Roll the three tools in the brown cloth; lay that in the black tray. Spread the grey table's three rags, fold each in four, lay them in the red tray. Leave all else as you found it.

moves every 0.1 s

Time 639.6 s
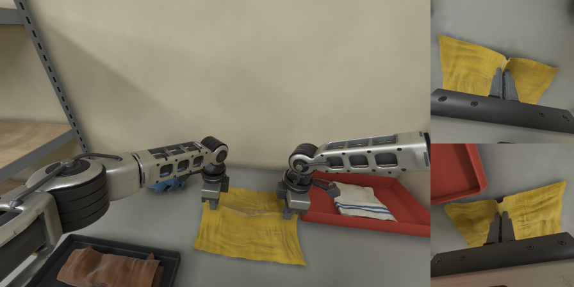C532 R554620339500600502485502401003e599531295 L498620348500600502515498599002e449551296 E494532

R500482501 L500482501502500499500
R500482501501500500500 L499481501502500500500
R499480501502500500500 L499480501502500500500
R499478501503500500500 L499478501502500500500
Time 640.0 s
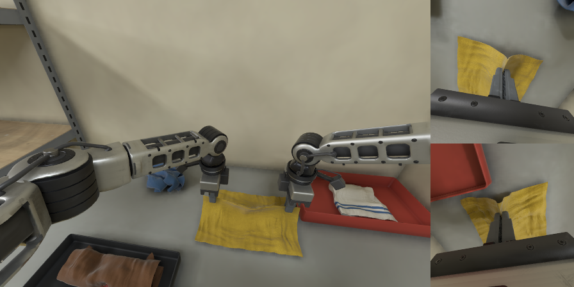C532 R553612340501600505485505401003e601527293 L498611348501600505515495599002e445547297 E494532

R499476502503500499500 L498476502503500499500
R499475503503500499500 L499474502503500499500e492483502
R499474503503500499500 L499474503503500500500
R499474503503500500500e503487494 L499474503503500500500
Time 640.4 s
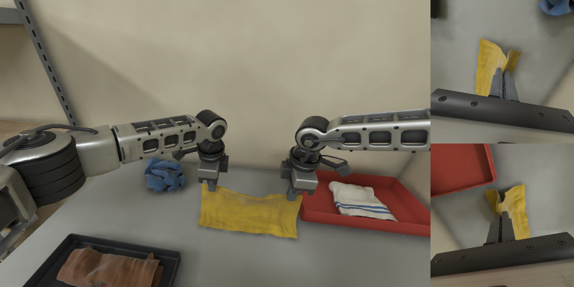C532 R553600341502600510485510402002e603522291 L497600349501600510515490598002e441540298 E494532

R499475503503500500500e502488495 L499475503503500499500
R499477502503500499500e502489495 L499477503503500499500
R499479502503500499500 L499480502503500500500
R500482502502500500500 L499483502502500500500
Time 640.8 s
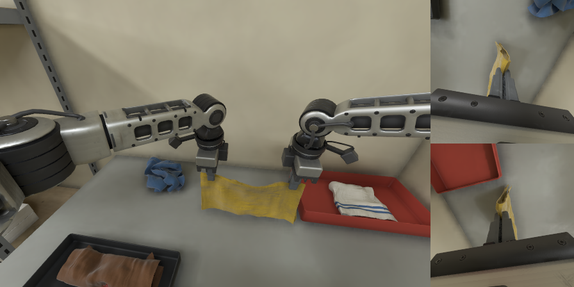C532 R552591342502599514485514402002e604518289 L497591350502599514515486598002e439535298 E494532

R500486502502500500500 L499486502502500500500
R499492501 L500492501
L500497500
hold
